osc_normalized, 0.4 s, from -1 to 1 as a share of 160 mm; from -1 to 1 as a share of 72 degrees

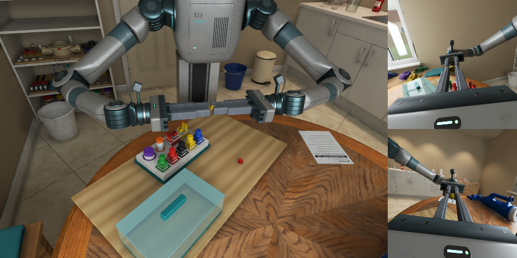R 547 -106 996, 0 100 0, 100 0 0, 25. L 546 -72 996, 0 -100 0, -100 0 0, 18. Camera 1129 -252 1382, -78 15 -61, 17 99 3

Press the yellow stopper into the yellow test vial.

[0.180, -0.386, -0.013, -0.219, -0.019, 0.106, 0.62, -0.059, -0.066, -0.060, 0.219, -0.032, -0.168, 1.00]
